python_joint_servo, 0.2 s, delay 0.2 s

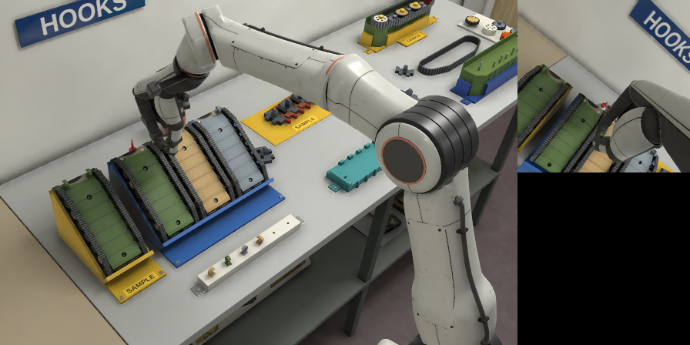R joints 13 17 83 -14 59 -18, 703 -120 1004, -12 3 -99, 97 -19 -12, 0, tips 21 50 177, 22 82 179, 9 62 104, -14 58 92, -30 55 83. Torso joints 396. Camera 83 585 1773, 37 -65 -67, -84 -54 6
arm.servo_j([0.224, 0.300, 1.444, -0.247, 1.024, -0.321])
arm.gripper.move(0.000)
arm.move_thumb(0.021, 0.050, 0.177)
arm.move_index(0.022, 0.082, 0.179)
arm.move_middle(0.009, 0.062, 0.104)
arm.move_ring(-0.014, 0.058, 0.092)
arm.move_little(-0.030, 0.055, 0.083)
torso.move(0.396)

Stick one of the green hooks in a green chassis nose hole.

arm.servo_j([0.190, 0.459, 1.254, -0.365, 1.060, -0.134])
arm.move_thumb(0.021, 0.053, 0.177)
arm.move_index(0.023, 0.079, 0.178)
arm.move_ring(-0.014, 0.058, 0.091)
